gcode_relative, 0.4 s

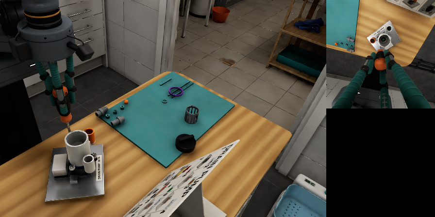R 391 54 237, 2 1 -100, 87 -49 2, 31. Base. Camera 880 -180 672, -47 60 -65, 74 67 8

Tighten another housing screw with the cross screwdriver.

G91 G1 X0.8 Y1.3 Z-0.1 A0.1 B0.1 C-37.8 S18.3
